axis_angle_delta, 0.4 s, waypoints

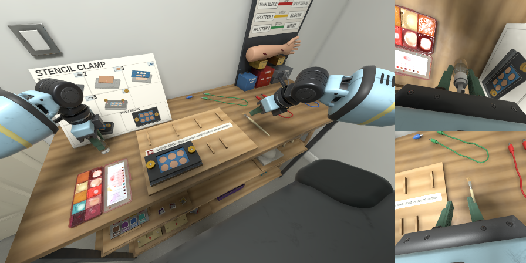R 495 -443 99, 57 1 -82, 3 -100 1, 34. L 629 174 49, -1 2 -100, 100 8 -1, 34. Base. Head -24 46. Camera 192 -33 440, 63 -28 -72, -41 -91 0

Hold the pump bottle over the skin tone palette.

right position: 0.4 -4.1 -4.6; rotation: -0.02 -1.00 0.01 9.2; gripper: 3.1
left position: 0.0 0.0 0.0; gripper: 2.2
head: 0.1 0.0
